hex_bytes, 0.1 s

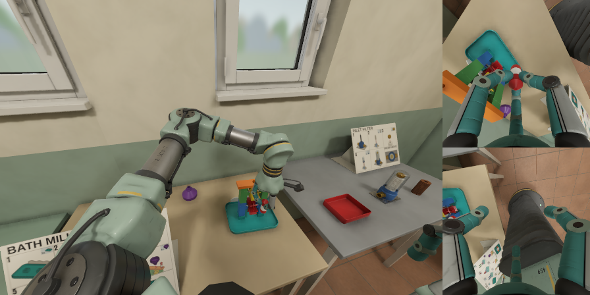R 303 277 69, 1 100 2, -38 2 -92, 104, tips 0 -60 147, 52 30 146, -52 30 147. L 162 455 375, 0 100 0, 9 0 -100, 13, tips 0 14 146, 13 -7 146, -13 -8 146. Base. Head 41 30. Camera 686, 0 50 87, 100 0 0

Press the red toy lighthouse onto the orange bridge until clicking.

8008008008008008004518008008008008008008008008008667407418028037E7FFF800800800800800800800800800800800800800800
